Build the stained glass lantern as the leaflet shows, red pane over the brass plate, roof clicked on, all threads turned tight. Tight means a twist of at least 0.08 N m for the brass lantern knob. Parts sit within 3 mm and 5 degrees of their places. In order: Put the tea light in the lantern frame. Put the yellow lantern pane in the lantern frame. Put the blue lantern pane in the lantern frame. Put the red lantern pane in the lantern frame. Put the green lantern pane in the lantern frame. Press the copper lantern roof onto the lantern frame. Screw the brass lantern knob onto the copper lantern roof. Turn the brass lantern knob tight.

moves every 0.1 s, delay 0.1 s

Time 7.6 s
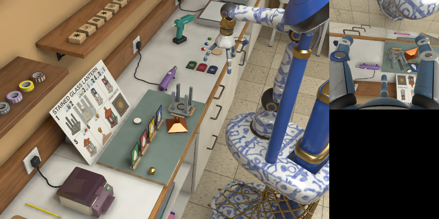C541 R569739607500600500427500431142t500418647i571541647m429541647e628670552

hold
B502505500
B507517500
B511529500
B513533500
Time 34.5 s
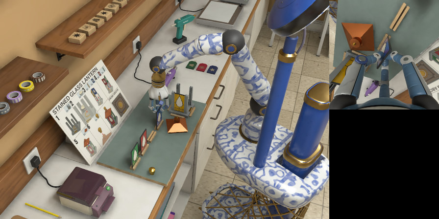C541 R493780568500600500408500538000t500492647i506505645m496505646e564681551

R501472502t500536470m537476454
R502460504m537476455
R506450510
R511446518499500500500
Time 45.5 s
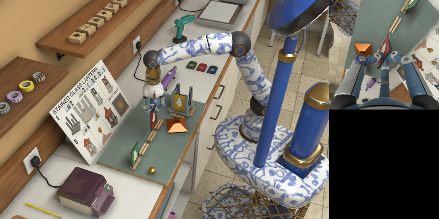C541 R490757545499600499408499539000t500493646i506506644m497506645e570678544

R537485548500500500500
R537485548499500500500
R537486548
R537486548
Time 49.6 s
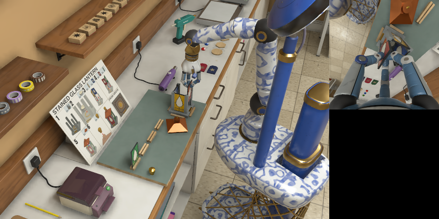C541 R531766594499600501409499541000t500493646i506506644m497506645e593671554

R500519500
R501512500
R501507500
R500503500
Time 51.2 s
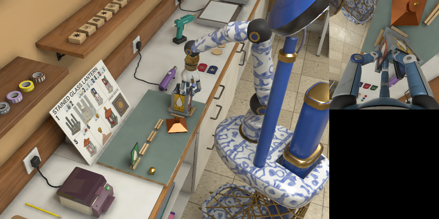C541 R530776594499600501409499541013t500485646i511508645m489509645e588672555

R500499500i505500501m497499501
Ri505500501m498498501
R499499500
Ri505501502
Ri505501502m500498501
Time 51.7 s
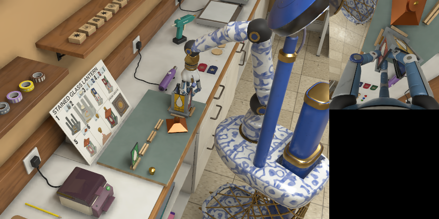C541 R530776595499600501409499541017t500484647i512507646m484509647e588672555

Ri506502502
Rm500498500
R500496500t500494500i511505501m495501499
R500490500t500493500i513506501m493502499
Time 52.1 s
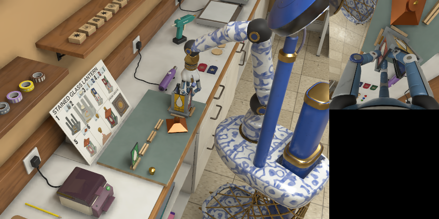C541 R530776595499600501409499541017t500484647i513508646m484509648e588672555

R498480496i513506501
R495469491t500498500i507503501m495501500
R486471480i498499500m499501500
R474483464i495498499m501501500
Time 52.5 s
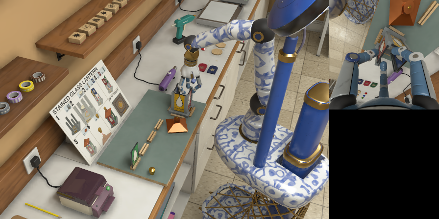C541 R529768593499600501409498541035t500477647i526514647m478511647e592671554

R466495453500499499500i495498499m502500500
R465500449m502500500
R465501448499499500500e477505490
R464501448
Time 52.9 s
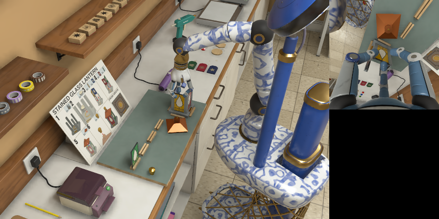C541 R516763575500600502409499541031t500477647i521512647m479511647e588672551

R464502448
R465502449
R465501449499499501500
R464501449
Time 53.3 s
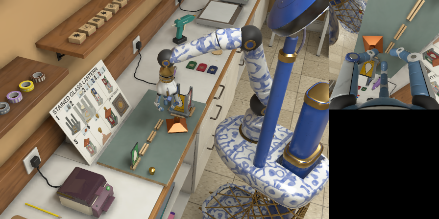C541 R500764553500600501408500540031t500477647i521512647m480512647e576675546

R464502448499499501500
R464502448499499500500
R465502449
R464502449499499501500
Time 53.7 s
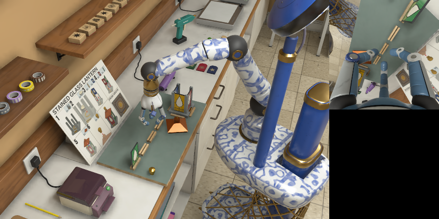C541 R485764531501600501408500539031t500477647i521512647m480512647e562682539

R468505453
R473512460
R481516473
R490516488
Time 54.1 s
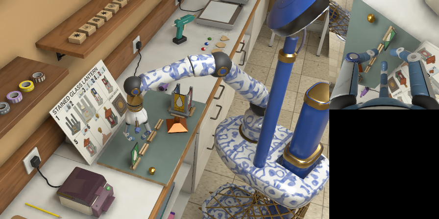C541 R471766511501600500408501538031t500477647i521512647m480512647e548695530

R496511497
R499505500
hold
hold
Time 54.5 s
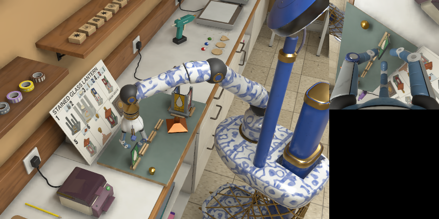C541 R468771507500600500408500538031t500477647i521512647m480512647e545698528

hold
R500503501t500505500i496498500m504498500
R500508501
R500514500500501500500t500505500i496498500m504497500
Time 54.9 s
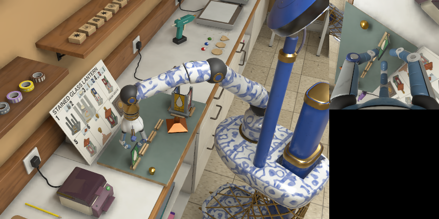C541 R468772508500600500408500538027t500479647i519511647m482511647e546698528

R500518500t500505500i495498500m504497500
R500516500t500505500i496498500m504497500
R500511501t500505500i495497500m505498500
Rt500505500i495497500m505498500
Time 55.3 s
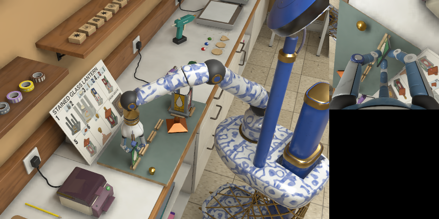C541 R468779508500600500408500539015t500486647i514508647m486508647e544700528

R500501500t500505500i495497500m505498500
Rt500505500i495497500m505497500
Rt500500499i499499499m505496499
Rm506496499
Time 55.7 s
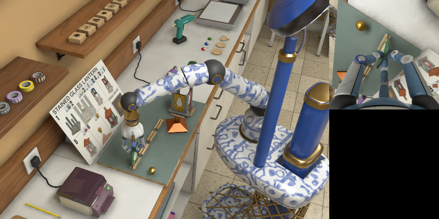C541 R468780508500600500408500539006t500489648i510506648m491506648e544700528

Rt500510495i490493494m510493494
R500499500t500525486i473484479m525484478
R500493500t500536474i462478461m536478459
R501486501t500537470i462476456m538476453
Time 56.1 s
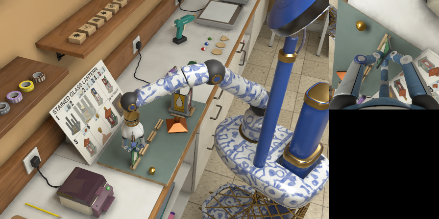C541 R468780508500600500408500539000t500490647i506505645m495505646e544700528

R503475505500498500500i462476456m537476454
R507466513500494500500m537476455
R516468528500487499500e519477514
R524476543500481499500e526472521
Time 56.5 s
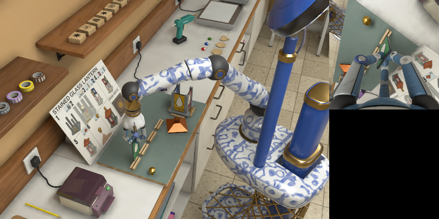C541 R470768511499600500405500533000t500492646i505505645m496505646e547696530

R528480550499478499500
R528483552499477499500
R529484552500476499500
R529484552500476499500
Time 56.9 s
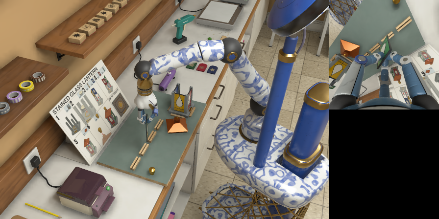C541 R482760533500600498400500500000t500492646i505505645m496505646e560684540

R529483553500476499500
R529484553500477498500
R528484552500477498500
R528484552500476499500
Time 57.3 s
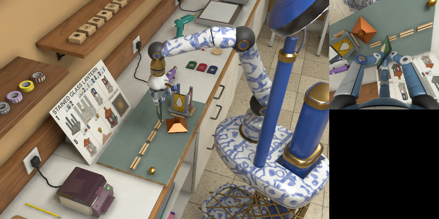C541 R495754555501600498406500466000t500492646i505505645m496505646e572677549

R529484552500476499500
R529484552500476499500
R529484552500476499500
R529484553500477499500
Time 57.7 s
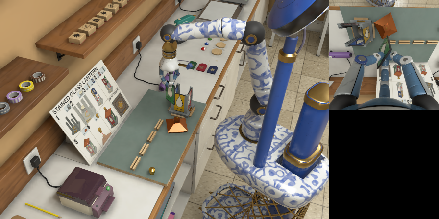C541 R508747577502600498424500435000t500492646i505505645m496505646e582673554

R529484553500477498500
R528486551500477498500
R525494544500480499500
R520503535500484500500
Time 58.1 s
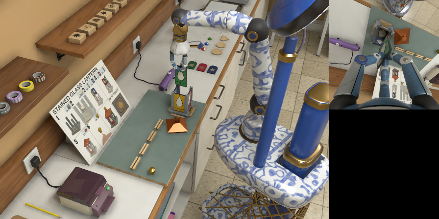C541 R520741598504600498451500413000t500492646i505505645m496505646e587673557

R512510521500490499500
R504512508
R500508501
hold
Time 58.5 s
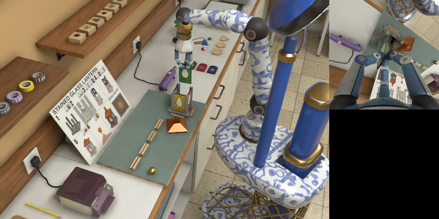C541 R525745606505600498462500408000t500492646i505505645m496505646e587673560

hold
hold
R500501500
R500503500
R500504501499501500500
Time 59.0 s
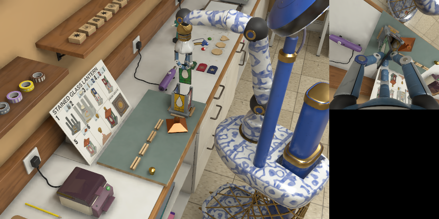C541 R525746606505600498461500408000t500492646i505505645m496505646e586673560

R500505501
R500505501
R500504500
R498502500
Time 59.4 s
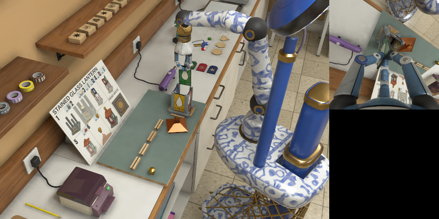C541 R525748606505600497461499408000t500492646i505505645m496505646e586673560

R498501501
R500501500500500501500
R503502499501500502500
R504503499501500503500
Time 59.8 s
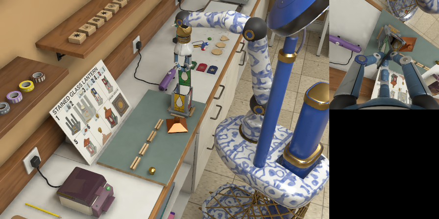C541 R524749606504600497461499408000t500492646i505505645m496505646e586673560

R503504499501500503500
R503504499501500502500
R502503499
R501501500500500501500
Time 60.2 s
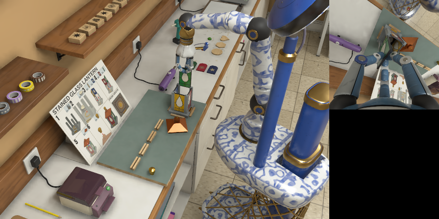C541 R525751606501600499461499408000t500492646i505505645m496505646e588672559

hold
hold
hold
R500506500
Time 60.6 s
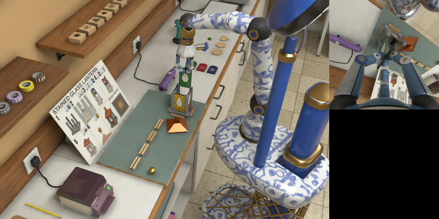C541 R526751606500600499461499408000t500492646i505505645m496505646e589672559

R500514500
R500525500
R500534500
R500538500
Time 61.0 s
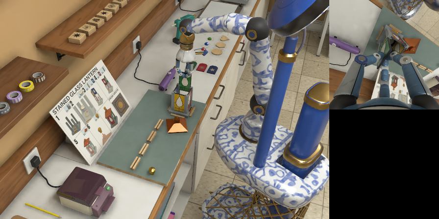C541 R525759606500600499461499408000t500492646i505505645m496505646e588673560

R501537500
R501529500e488503502
R500520500e491503501
R500512500501500500500
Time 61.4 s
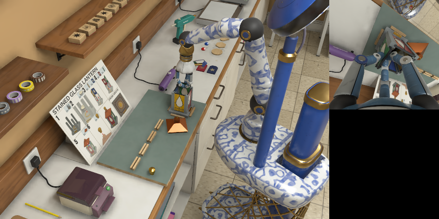C541 R525773606500600498461499408000t500492646i505505645m496505646e583674562

R501507501
R500503500
hold
hold
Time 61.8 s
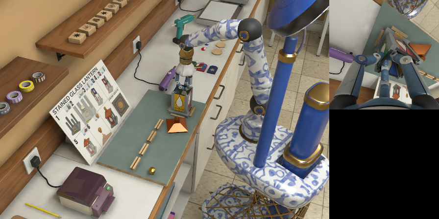C541 R525776606500600499461499408000t500492646i505505645m496505646e581675562

Rt500528480i469480470m531480468
Rt500510495i488492492m512492492
Rt500499500i500500501m499500500
Rt500499500i501500500m499500500
R500500501t500499499i501500499m499500499
Rt500499499i502500499m499500499
Rt500495499i505502499m494502499
Rt500494500i507502501m492502500
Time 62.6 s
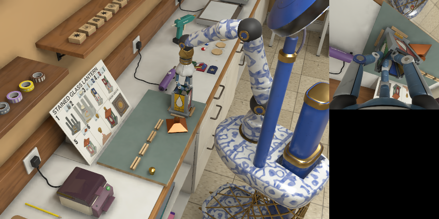C541 R525776606500600499461499408005t500489646i507507645m493507646e581675562

Rt500496500i508501501m492501500
Rt500499501m491501502
Rt500500501i506500502m490501502
R500500499i507500503m489501503
R499499499i508500503m488500503
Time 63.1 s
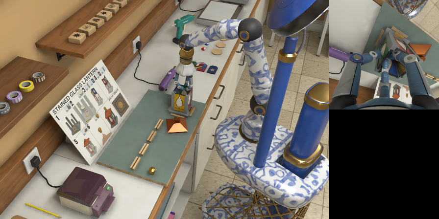C541 R526776606500600499461499408013t500484646i511509645m491509644e581675562

Ri509500503m488500504
Rm487501504
Ri509501502m487501504
Rm487501504
R499500500t500497500i512503502m484503504
R499496500t500492500i519506502m478506503
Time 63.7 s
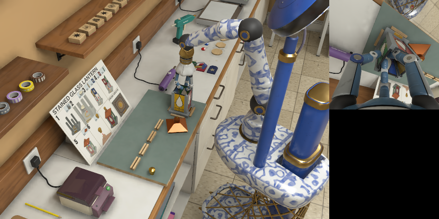C541 R525775605500600499461499408014t500484647i512508646m489508645e582675562

R499489500t500487500i526510502m470510502
R499479497t500486500i528512500m467512500
R497472490t500491500i522510499m474511499
R492478473i510505500m485507500
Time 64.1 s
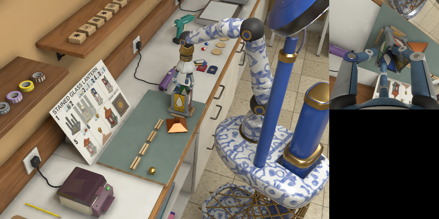C541 R525770605500600499461499408048t500471647i530515647m470515647e584674561

R488491456i493499500m508499500
R485501447500499500500i488496501m515496501
R485508445m514496500
R486517449i494498500
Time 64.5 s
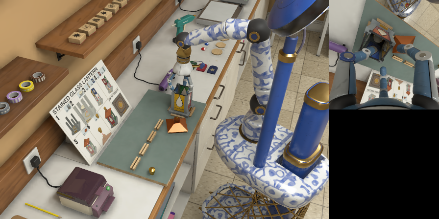C541 R520765588500600500461500408060t500467647i534519647m463519647e588672555

R488526455500500500500
R492531469
R496532483
R498526493
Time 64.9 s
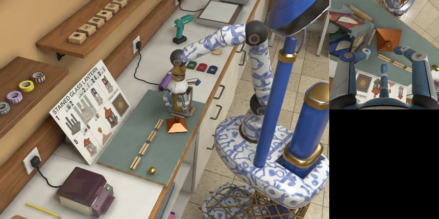C541 R515775570500600501461501408051t500467647i529517647m471517647e583673553

R500517498
R501507500
hold
R500500500
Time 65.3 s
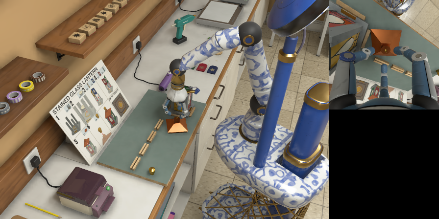C541 R515783568500600500461500408051t500467647i529517647m471517647e579674554

hold
Rt500503500i497498500m503498500
R501503499t500506500i495497500m505497500
R501509498
